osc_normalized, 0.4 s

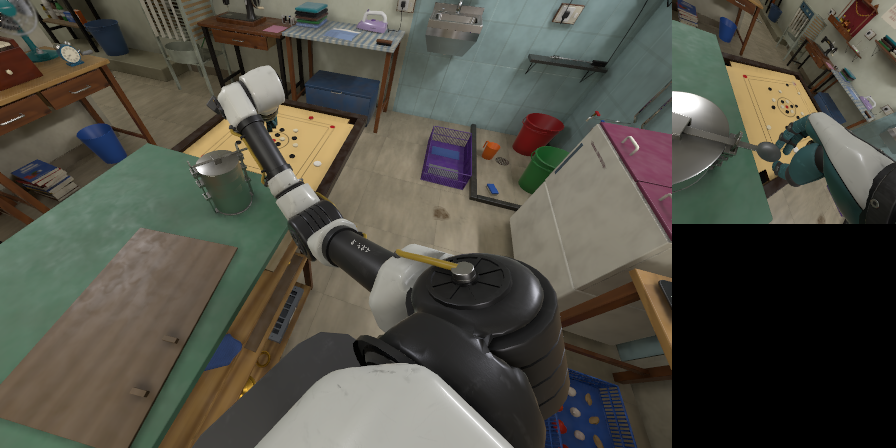R 661 -341 168, 5 -2 -100, 94 -35 5, 16, tips 15 31 124, 24 63 125, 6 62 126, -10 40 66, -21 39 60. Base. Camera 70 -57 586, 43 -44 -79, -69 -73 3

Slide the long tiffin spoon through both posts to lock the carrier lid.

[0.000, 0.007, 0.046, 0.000, 0.000, 0.000, 0.67, 0.000, 0.000, 0.000, 0.000, 0.000, 0.000, 0.000, 0.000, 0.000, 0.000, 0.000, 0.000, 0.000, 0.000, 0.000, 0.000, 0.000, 0.000]
